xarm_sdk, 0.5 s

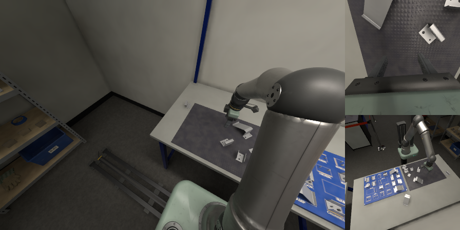R 528 94 99, 0 0 -100, -99 -11 0, 72. Base. Camera 0 186 660, 56 30 -77, 47 -88 0
arm.set_servo_cartesian([527.7, 94.5, 99.4, 179.8, -0.1, -83.6])
arm.set_gripper_position(560)
base.move(0.0, 0.0, 0.0)

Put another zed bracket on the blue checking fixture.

arm.set_servo_cartesian([574.2, 239.6, 95.8, 180.1, -0.2, -80.4])
